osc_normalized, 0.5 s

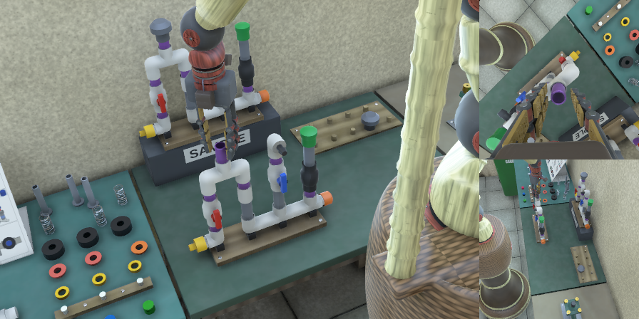R 429 345 327, 0 0 -100, 61 79 0, 42. Base. Camera -493 565 1087, 73 -21 -65, -34 -94 -9

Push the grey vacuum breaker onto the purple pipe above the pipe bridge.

[0.144, -0.282, 0.249, 0.000, 0.000, 0.000, -0.11, 0.000, 0.000, 0.000]
